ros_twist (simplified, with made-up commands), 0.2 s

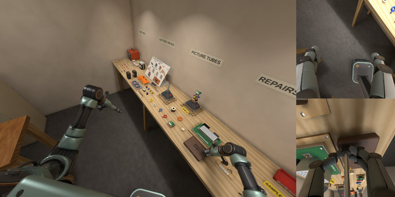R 482 -365 54, 28 19 -94, -56 83 0, 16, tips 0 -17 145, 12 16 146, -12 15 145. L 538 366 303, 31 2 -95, -1 -100 -3, 126, tips 0 75 145, 12 -74 147, -12 -74 147. Base. Head 11 43. Camera 135 15 853, 71 13 -69, 18 -98 0

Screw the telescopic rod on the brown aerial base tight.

right_twist: {linear: {x: 0.000, y: -0.001, z: -0.002}, angular: {x: 0.00, y: 0.00, z: -0.55}}
right_gripper: {position: 0.000}
right_thumb: {thumb_x: 0.000, thumb_y: 0.037, thumb_z: -0.019}
right_index: {index_x: 0.000, index_y: -0.029, index_z: -0.015}
right_middle: {middle_x: 0.000, middle_y: -0.028, middle_z: -0.012}
left_twist: {linear: {x: 0.000, y: 0.000, z: 0.000}, angular: {x: 0.00, y: 0.00, z: 0.00}}
left_gripper: {position: 0.126}
left_thumb: {thumb_x: 0.000, thumb_y: 0.000, thumb_z: 0.000}
left_index: {index_x: 0.000, index_y: 0.000, index_z: 0.000}
left_middle: {middle_x: 0.000, middle_y: 0.000, middle_z: 0.000}
cmd_vel: {linear: {x: 0.000, y: 0.000}, angular: {z: 0.00}}
head: {pan: 0.00, tilt: 0.00}
